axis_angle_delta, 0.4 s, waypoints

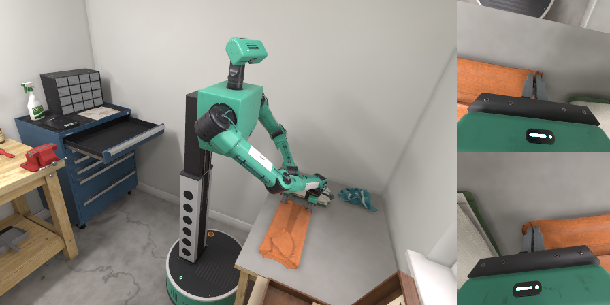R 539 195 816, 0 0 -100, 0 -100 0, 3. L 382 197 817, 0 0 -100, -1 100 0, 5. Base. Camera 461 -1053 1740, -31 83 -47, 91 40 10

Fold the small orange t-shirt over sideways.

right position: 0.0 -0.3 1.8; rotation: -0.75 0.23 0.62 0.6; gripper: 0.4
left position: 0.0 -0.2 1.7; rotation: 0.22 0.12 -0.97 0.6; gripper: 0.4
base: 0.1 0.1 0.0
